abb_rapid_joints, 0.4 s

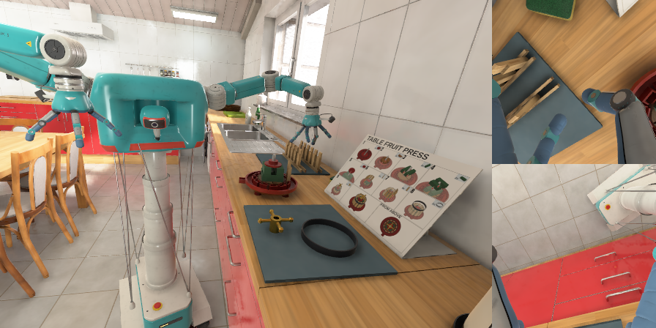R joints 105 74 -88 122 111 -82 -31, 372 -240 246, 1 0 -100, -13 99 0, 126, tips 0 -95 108, 95 0 109, 0 95 109, -93 0 110. L joints 62 110 -72 95 -80 78 -15, 344 638 196, 2 14 -99, 96 -28 -2, 28, tips 0 21 124, 96 0 109, 0 -21 123, -96 0 109. Torso joints 531. Base. Camera 1104 -155 416, -81 48 -32, 49 87 8
T_ROB_R: MoveAbsJ [105.0,73.7,-87.8,121.9,111.0,-81.8,-30.5], vmax, fine, tool0;
T_ROB_R: g_MoveTo 126.1;
T_ROB_R: Set_thumb [0.0,-94.6,107.7];
T_ROB_R: Set_index [94.9,0.0,108.8];
T_ROB_R: Set_middle [0.0,95.1,108.6];
T_ROB_R: Set_ring [-92.8,0.0,110.1];
T_ROB_L: MoveAbsJ [62.0,110.3,-71.6,95.4,-80.4,78.3,-15.5], vmax, fine, tool0;
T_ROB_L: g_MoveTo 27.7;
T_ROB_L: Set_thumb [0.0,20.6,123.5];
T_ROB_L: Set_index [95.8,0.0,108.7];
T_ROB_L: Set_middle [0.0,-20.5,123.1];
T_ROB_L: Set_ring [-96.3,0.0,108.5];
Set_torso [531.4];
Set_base [0.0,0.0,0.0];

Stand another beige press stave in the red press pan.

T_ROB_R: Set_thumb [0.0,-94.7,107.7];
T_ROB_R: Set_index [95.2,0.0,108.5];
T_ROB_R: Set_middle [0.0,94.8,108.9];
T_ROB_R: Set_ring [-94.8,0.0,108.2];
T_ROB_L: MoveAbsJ [58.4,107.8,-72.4,79.0,-78.3,82.5,14.9], vmax, fine, tool0;
T_ROB_L: g_MoveTo 27.9;
T_ROB_L: Set_index [96.0,0.0,108.6];
T_ROB_L: Set_middle [0.0,-21.0,123.1];
T_ROB_L: Set_ring [-95.6,0.0,109.1];
